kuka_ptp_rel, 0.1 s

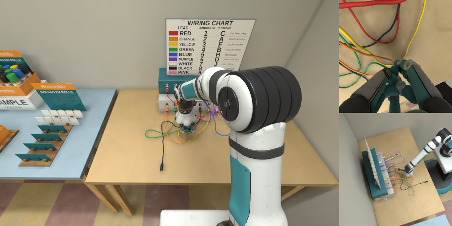R joints -14 23 108 -8 53 -165, 544 96 903, -3 -13 -99, -100 -7 4, 15, tips 0 25 106, 10 -7 147, 9 5 145, 5 -11 124, 24 9 79. Torso joints 608. Base. Head 0 45. Camera 24 188 1557, 71 0 -71, 0 -100 0

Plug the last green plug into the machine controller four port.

PTP_REL {A1 0.87, A2 -0.12, A3 0.69, A4 0.92, A5 -1.07, A6 -0.91}
GRIP(21.7)
